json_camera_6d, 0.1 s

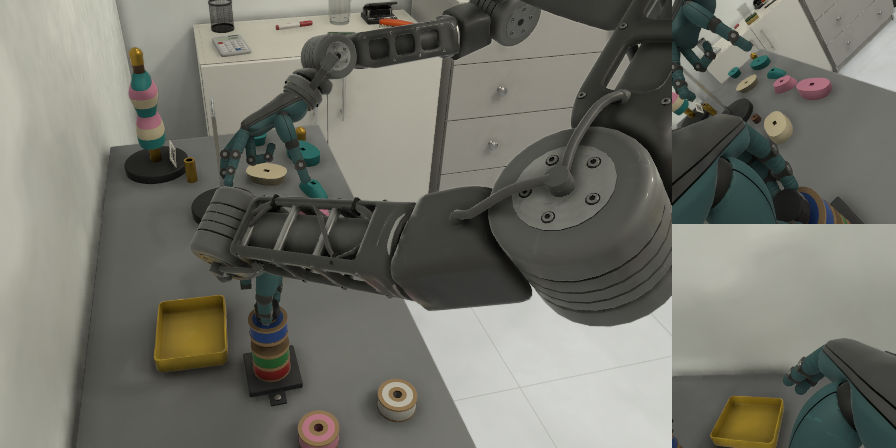R -108 -72 951, 4 100 -8, -100 4 -6, 96, tips 15 -12 123, 23 106 124, 6 106 125, -10 40 66. L -92 108 822, -1 82 57, 1 57 -82, 25, tips 15 -26 124, 24 -65 125, 6 -67 125, -10 -40 60. Base. Camera 702, 0 -81 -58
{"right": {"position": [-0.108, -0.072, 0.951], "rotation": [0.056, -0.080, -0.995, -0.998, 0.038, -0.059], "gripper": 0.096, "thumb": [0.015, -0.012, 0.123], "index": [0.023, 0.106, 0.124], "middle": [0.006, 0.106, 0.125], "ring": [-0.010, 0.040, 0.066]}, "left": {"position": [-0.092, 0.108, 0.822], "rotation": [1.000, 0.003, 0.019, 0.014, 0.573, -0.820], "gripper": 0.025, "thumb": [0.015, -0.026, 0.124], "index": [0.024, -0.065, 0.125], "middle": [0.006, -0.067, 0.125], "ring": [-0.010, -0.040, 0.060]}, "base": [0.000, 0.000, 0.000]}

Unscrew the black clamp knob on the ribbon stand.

{"right": {"position": [-0.108, -0.072, 0.951], "rotation": [0.056, -0.080, -0.995, -0.998, 0.037, -0.059], "gripper": 0.096, "thumb": [0.015, -0.012, 0.123], "index": [0.023, 0.106, 0.124], "middle": [0.006, 0.106, 0.125], "ring": [-0.010, 0.040, 0.066]}, "left": {"position": [-0.092, 0.106, 0.823], "rotation": [0.925, -0.212, 0.315, 0.379, 0.537, -0.754], "gripper": 0.010, "thumb": [0.017, -0.052, 0.115], "index": [0.022, -0.052, 0.120], "middle": [0.005, -0.054, 0.119], "ring": [-0.010, -0.041, 0.057]}, "base": [0.000, 0.000, 0.000]}
